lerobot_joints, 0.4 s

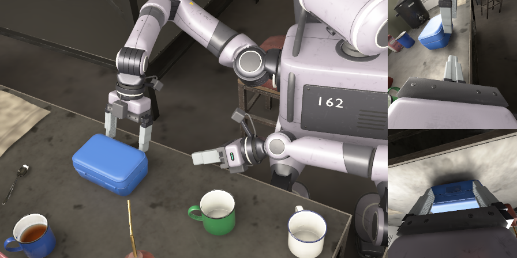R joints 52 124 -44 121 105 -71 23, 298 -523 51, 36 -11 -93, 28 96 -1, 94. L joints 93 -16 -95 83 -125 19 7, 314 -333 41, 6 -94 -34, -83 15 -54, 0. Torso joints 31. Camera 1079 -36 946, -66 -26 -70, -27 96 -10
{"right_j1.pos": 52.5, "right_j2.pos": 124.2, "right_j3.pos": -43.7, "right_j4.pos": 120.5, "right_j5.pos": 105.4, "right_j6.pos": -70.9, "right_j7.pos": 22.7, "right_grip.pos": 100, "left_j1.pos": 93.2, "left_j2.pos": -16.3, "left_j3.pos": -94.8, "left_j4.pos": 83.4, "left_j5.pos": -125.2, "left_j6.pos": 19.4, "left_j7.pos": 6.6, "left_grip.pos": 0, "t1.pos": 31.1}

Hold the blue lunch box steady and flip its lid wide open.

{"right_j1.pos": 52.2, "right_j2.pos": 123.8, "right_j3.pos": -43.5, "right_j4.pos": 120.2, "right_j5.pos": 105.0, "right_j6.pos": -70.8, "right_j7.pos": 22.9, "right_grip.pos": 57, "left_j1.pos": 93.2, "left_j2.pos": -16.3, "left_j3.pos": -94.8, "left_j4.pos": 83.4, "left_j5.pos": -125.1, "left_j6.pos": 19.3, "left_j7.pos": 6.6, "left_grip.pos": 0, "t1.pos": 31.2}
